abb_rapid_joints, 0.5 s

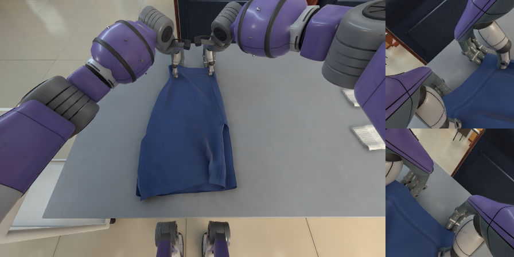R joints 119 17 -106 58 -107 48 -138, 698 -64 777, -9 -2 -100, 98 18 -9, 36, tips 15 19 124, 21 71 125, 4 70 125, -13 70 122. L joints 94 15 -55 64 39 -69 26, 683 58 777, -8 2 -100, -97 22 9, 35, tips 15 -20 125, 21 -71 125, 4 -70 125, -13 -70 122. Torso joints 328. Base. Head 0 60. Camera 179 0 1191, 50 0 -87, 0 -100 0
T_ROB_R: MoveAbsJ [118.7,16.6,-105.8,58.3,-106.7,47.6,-137.5], vmax, fine, tool0;
T_ROB_R: g_MoveTo 36.3;
T_ROB_R: Set_thumb [15.2,19.1,124.4];
T_ROB_R: Set_index [21.0,71.2,124.9];
T_ROB_R: Set_middle [4.3,69.5,125.1];
T_ROB_R: Set_ring [-12.7,70.1,121.7];
T_ROB_L: MoveAbsJ [93.6,14.7,-55.1,64.0,39.0,-69.3,26.0], vmax, fine, tool0;
T_ROB_L: g_MoveTo 35.0;
T_ROB_L: Set_thumb [15.2,-20.0,124.6];
T_ROB_L: Set_index [20.9,-70.6,125.4];
T_ROB_L: Set_middle [4.0,-69.5,125.3];
T_ROB_L: Set_ring [-12.7,-70.2,121.7];
Set_torso [327.6];
Set_base [0.0,0.0,0.0];
Set_head [-0.1,60.1];

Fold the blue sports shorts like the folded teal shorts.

T_ROB_R: MoveAbsJ [118.7,17.7,-106.1,60.4,-107.5,47.4,-136.6], vmax, fine, tool0;
T_ROB_R: g_MoveTo 21.3;
T_ROB_R: Set_thumb [15.1,27.4,124.5];
T_ROB_R: Set_index [21.0,65.8,124.9];
T_ROB_R: Set_middle [4.4,59.9,125.2];
T_ROB_R: Set_ring [-12.7,60.4,121.7];
T_ROB_L: MoveAbsJ [92.8,15.6,-55.0,65.8,39.0,-69.6,26.1], vmax, fine, tool0;
T_ROB_L: g_MoveTo 17.2;
T_ROB_L: Set_thumb [15.1,-29.4,124.8];
T_ROB_L: Set_index [20.9,-61.3,125.5];
T_ROB_L: Set_middle [4.0,-60.0,125.3];
T_ROB_L: Set_ring [-12.7,-60.4,121.7];
Set_base [0.0,-0.1,0.0];
Set_head [-0.1,60.0];
